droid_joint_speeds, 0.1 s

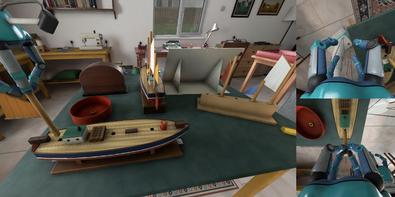R joints 93 8 -72 68 89 -90 -38, 441 81 242, 0 1 -100, -43 91 1, 4, tips 0 -9 122, 9 0 122, 0 9 123, -8 0 123. L joints 63 65 -74 125 -104 80 78, 356 250 145, 0 0 -100, 100 8 0, 53, tips 0 33 123, 33 0 123, 0 -34 123, -33 0 123. Torso joints 482. Base. Head -28 32. Camera 156 -42 338, 75 -40 -53, -47 -88 0

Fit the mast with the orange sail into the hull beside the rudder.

[-0.05, 0.00, -0.03, 0.00, -0.04, 0.04, -0.01, 1.00, 0.000, 0.000, 0.000, 0.000, 0.000, 0.000, 0.000, 0.000, 0.000, 0.000, 0.000, 0.000, 0.00, 0.00, 0.00, 0.00, 0.00, 0.00, 0.00, 0.58, 0.000, 0.000, 0.000, 0.000, 0.000, 0.000, 0.000, 0.000, 0.000, 0.000, 0.000, 0.000, 0.000, 0.000, 0.000, 0.00, 0.00, 0.00]
